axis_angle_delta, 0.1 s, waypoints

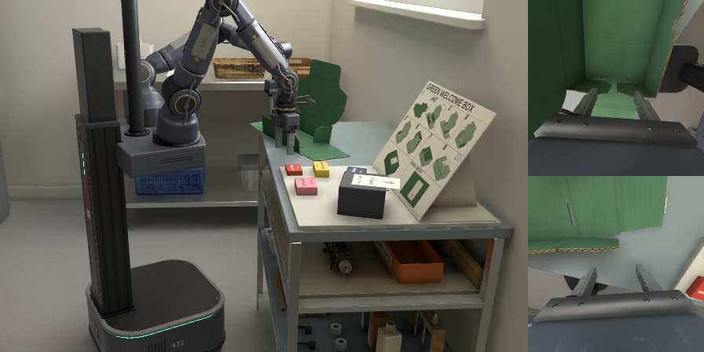R 339 -387 31, 0 0 -100, -8 -100 0, 72. L 492 -108 80, 2 0 -100, -100 7 -2, 67. Base. Camera -595 -1858 554, 48 81 -34, 87 -50 2

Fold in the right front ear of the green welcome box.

right position: 0.1 -0.1 0.0; rotation: -0.30 -0.95 -0.01 0.6
left position: 0.0 0.1 -1.3; rotation: 0.25 0.97 -0.03 1.1; gripper: 6.8
base: 0.0 0.0 0.0
